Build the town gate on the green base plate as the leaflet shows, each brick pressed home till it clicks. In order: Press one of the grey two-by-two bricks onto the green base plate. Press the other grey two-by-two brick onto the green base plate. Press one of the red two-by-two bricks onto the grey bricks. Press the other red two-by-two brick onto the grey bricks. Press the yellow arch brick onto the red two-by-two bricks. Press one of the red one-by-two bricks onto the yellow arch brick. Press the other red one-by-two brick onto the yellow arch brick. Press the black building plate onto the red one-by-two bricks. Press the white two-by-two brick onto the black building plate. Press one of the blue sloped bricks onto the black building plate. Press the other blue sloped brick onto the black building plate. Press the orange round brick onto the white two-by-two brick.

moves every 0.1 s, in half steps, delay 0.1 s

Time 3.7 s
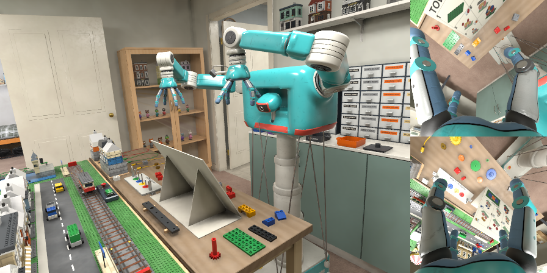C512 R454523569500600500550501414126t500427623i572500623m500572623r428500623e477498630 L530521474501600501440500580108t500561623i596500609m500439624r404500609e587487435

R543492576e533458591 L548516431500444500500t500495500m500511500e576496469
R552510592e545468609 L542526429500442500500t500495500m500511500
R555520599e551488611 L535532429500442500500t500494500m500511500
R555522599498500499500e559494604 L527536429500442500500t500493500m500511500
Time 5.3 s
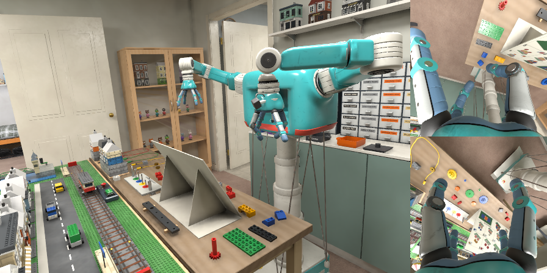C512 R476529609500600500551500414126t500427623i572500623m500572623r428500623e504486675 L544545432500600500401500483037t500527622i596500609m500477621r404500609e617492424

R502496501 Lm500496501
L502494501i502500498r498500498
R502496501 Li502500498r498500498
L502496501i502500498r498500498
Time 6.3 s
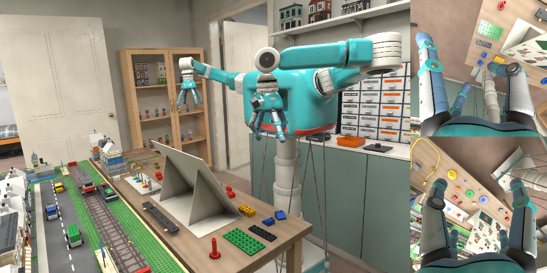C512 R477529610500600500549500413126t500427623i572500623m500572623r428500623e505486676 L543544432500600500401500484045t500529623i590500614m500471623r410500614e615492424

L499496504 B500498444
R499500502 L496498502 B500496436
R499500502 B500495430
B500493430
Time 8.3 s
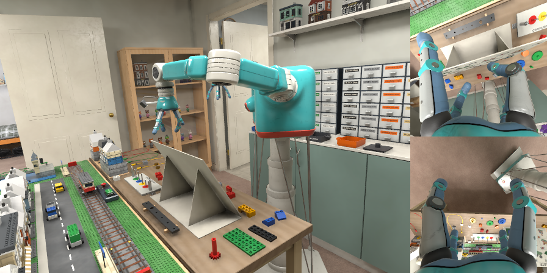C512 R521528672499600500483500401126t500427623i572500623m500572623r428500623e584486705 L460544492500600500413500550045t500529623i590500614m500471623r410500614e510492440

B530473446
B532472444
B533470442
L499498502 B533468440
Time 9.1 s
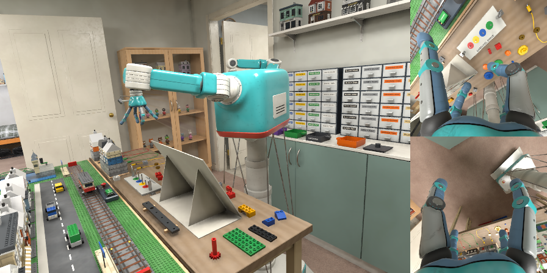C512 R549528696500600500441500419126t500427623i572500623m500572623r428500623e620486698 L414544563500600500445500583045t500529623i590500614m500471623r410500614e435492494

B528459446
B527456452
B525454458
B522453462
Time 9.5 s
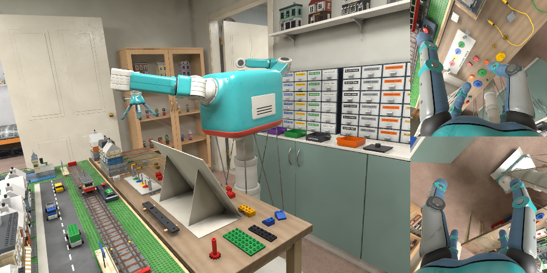C512 R565528704500600501425500434126t500427623i572500623m500572623r428500623e635486689 L404544603500600500465500593045t500529623i590500614m500471623r410500614e409492531

R500498500 B519451468
B515449476
L499498497 B512448484
B509446492
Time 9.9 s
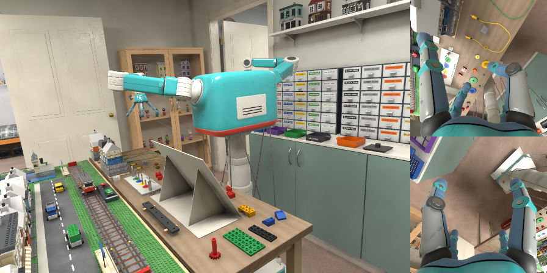C512 R577529707500600500415500447126t500427623i572500623m500572623r428500623e644486681 L402544634500600500480500598045t500529623i590500614m500471623r410500614e396492562

B507445500
B504444509
R502496497 L502496494 B502443516
R498496496 L498496492
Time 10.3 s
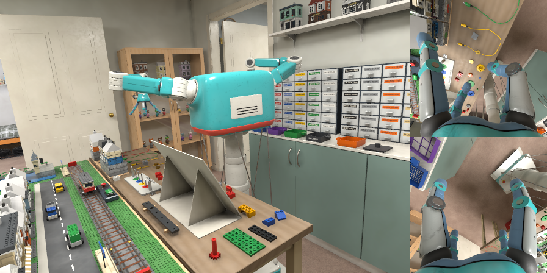C512 R579529709500600500413500451126t500427623i572500623m500572623r428500623e645486679 L402545643500600500485500599045t500529623i590500614m500471623r410500614e392492571

L503498499
hold
R504500501
hold
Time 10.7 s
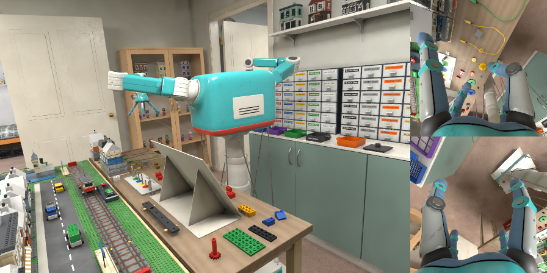C512 R580528707500600500413500451126t500427623i572500623m500572623r428500623e646486679 L403544641500600500484500599045t500529623i590500614m500471623r410500614e393492569

R496498499
hold
hold
R504496498
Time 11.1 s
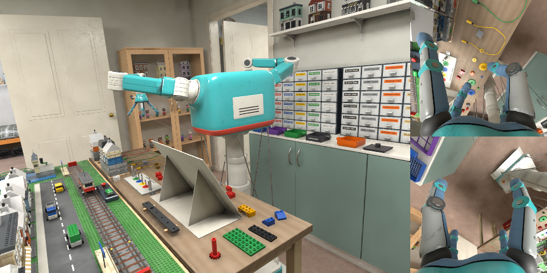C512 R576529709500600500415500448126t500427623i572500623m500572623r428500623e643486682 L401544638500600500481500598045t500529623i590500614m500471623r410500614e394492566

R500498500 L499502502500498500500 B500500501
R497498501 L494524501500486500500
R497496498500498500500 L495544497500472500500
R489498502 L483558496500454500500
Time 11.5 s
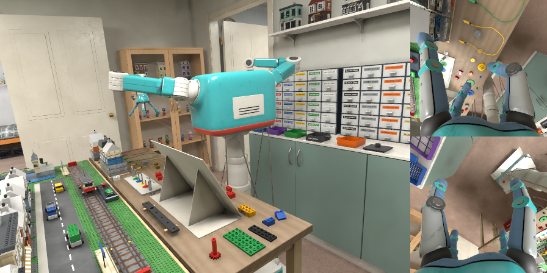C512 R579529708500600500413500450126t500427623i572500623m500572623r428500623e645486679 L402547640500600500479500598045t500529623i590500614m500471623r410500614e394493568

L484566506500444500500
R504498498 L490566512500440500500
R510496492 L493562514502440501500
R509496494500502500500 L493564517502440501500
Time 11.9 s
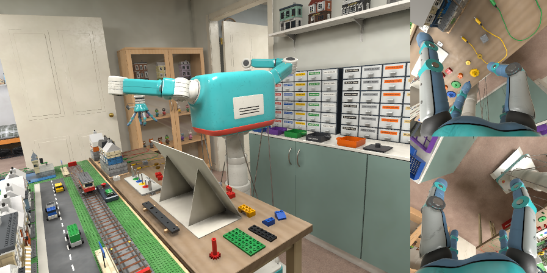C512 R575529710500600500415500447126t500427623i572500623m500572623r428500623e642486683 L398561639500600499442501581045t500529623i590500614m500471623r410500614e393499567

R506498499500502500500 L490566519501440498500
R504498498 L488566518501440498500
L490564512502440501500
R502496497 L491564511502440501500
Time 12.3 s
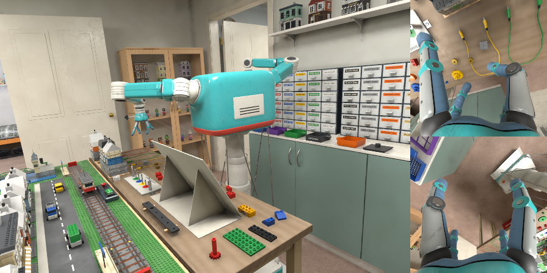C512 R577529709500600500415500448126t500427623i572500623m500572623r428500623e643486682 L395576643501600500412501547045t500529623i590500614m500471623r410500614e393506572

L489564509500440500500
L489566509500438500500e507530526
L491566511500438500500
L492564509502440501500
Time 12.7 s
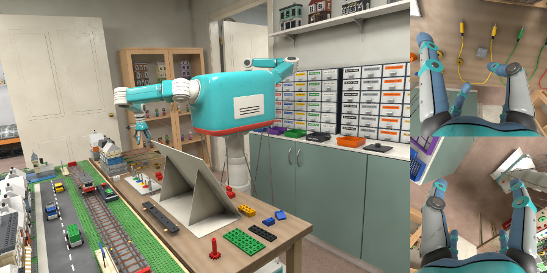C512 R577529709500600500415500448126t500427623i572500623m500572623r428500623e643486682 L393591646500600500400500503045t500529623i590500614m500471623r410500614e395514577

L494564506502444501500
L496558502500462500500
L500546500500480500500
L500522500
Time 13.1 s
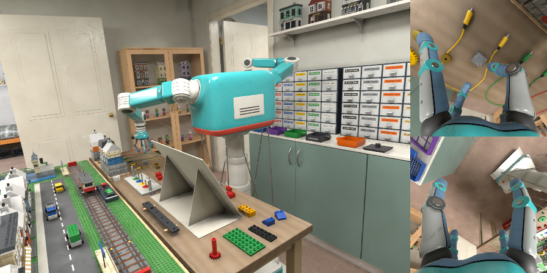C512 R577529709500600500415500448126t500427623i572500623m500572623r428500623e643486682 L391605647500600500407500464045t500529623i590500614m500471623r410500614e397522581

L501504498
R501498498
hold
L500500500
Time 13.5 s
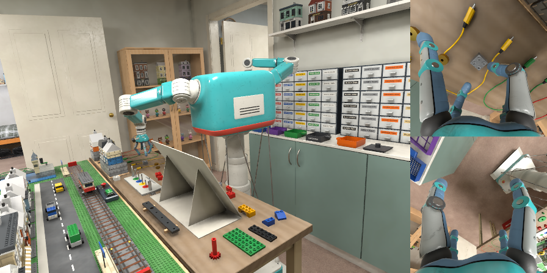C512 R577529709500600500415500448126t500427623i572500623m500572623r428500623e643486682 L392608647500600500408500461045t500529623i590500614m500471623r410500614e397524582

L500518500
L500536500
L500544500500502500500
L500544500
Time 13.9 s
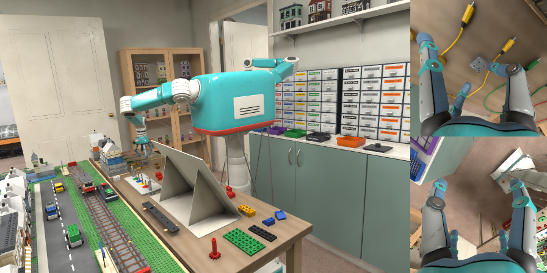C512 R577529709500600500415500448126t500427623i572500623m500572623r428500623e643486682 L391613647500600500408500462045t500529623i590500614m500471623r410500614e398526583

L501540498
L501532498t500499500i506500495r494500495
L501520498t500494498i505500495m500510497
L500510500t500498500i506500495m500503500
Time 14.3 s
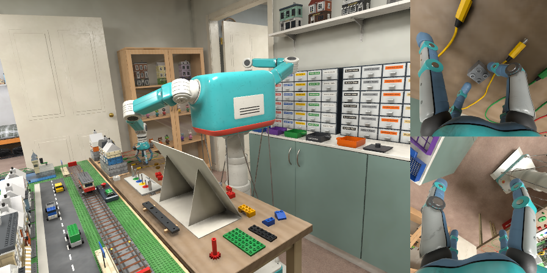C512 R577529709500600500415500448126t500427623i572500623m500572623r428500623e643486682 L391622647500600500407500462045t500529623i591500613m500471623r409500613e401532585

Lt500492497i503500498m500512496r498500498
L501500498t500502501i503500497m500498501r498500498
L501498498t500495499i501500499m500508498r500500499
Lt500489496i497500503m500516493r501500501
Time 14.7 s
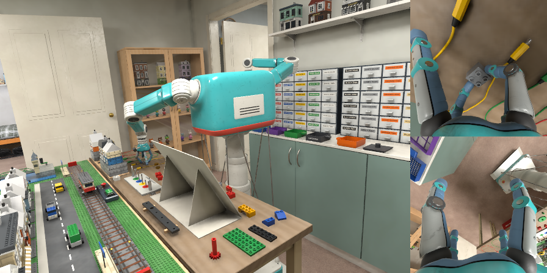C512 R577529709500600500415500448126t500427623i572500623m500572623r428500623e643486682 L391624648500600500407500462031t500523621i595500610m500479621r406500611e401533586

Lt500479490i495500504m500528484r503500503
Lt500480489i495500504m500527483r505500503
Lt500479489i495500504r505500504
L501488498i495500504r506500504
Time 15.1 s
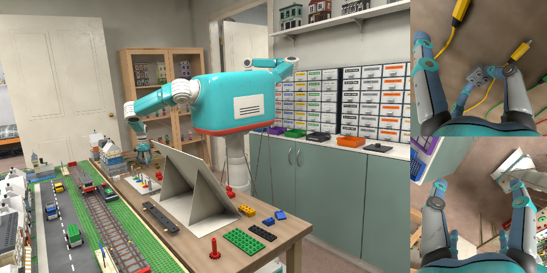C512 R577529709500600500415500448126t500427623i572500623m500572623r428500623e643486682 L391624648500600500407500462025t500521621i591500613m500482620r410500614e401533586

L501476498i494500504m500527484r506500504
L500462500r504500503
L500452500i497500502m500527483r504500502
L501454498i496500502m500528482r502500501
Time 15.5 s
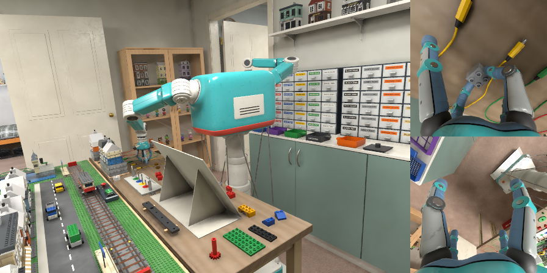C512 R577529709500600500415500448126t500427623i572500623m500572623r428500623e643486682 L391620647500600500407500462025t500520621i585500617m500482621r416500618e400531584

L501466498
L501480498i497500502r502500501
Li496500502
hold
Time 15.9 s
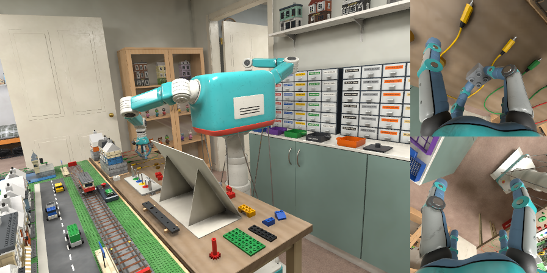C512 R577529709500600500415500448126t500427623i572500623m500572623r428500623e643486682 L391613647500600500407500462025t500520621i581500619m500482621r419500619e398526583

Li499500501r502500501
Li499500500
hold
Li501500499r502500501
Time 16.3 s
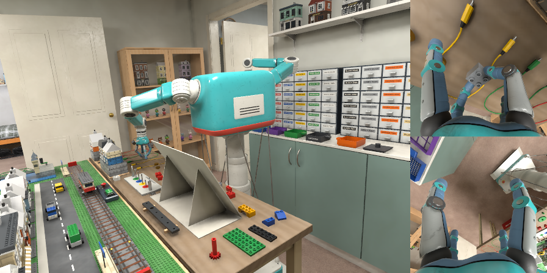C512 R577529709500600500415500448126t500427623i572500623m500572623r428500623e643486682 L391612647500600500407500462025t500520621i579500621m500482621r421500621e398526583

L500498500i499500500
hold
hold
L499494497
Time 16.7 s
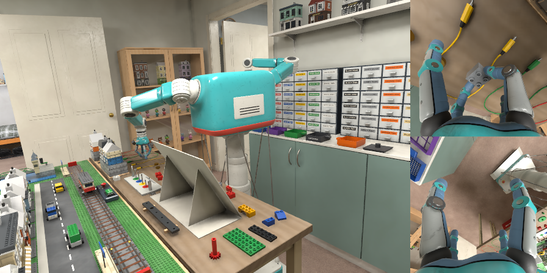C512 R577529709500600500415500448126t500427623i572500623m500572623r428500623e643486682 L391613648500600500407500462025t500520621i577500621m500482621r422500621e398526583

L494476487500504500500
L487452472500512500500
L475430455500526500500
L468416440500538500500
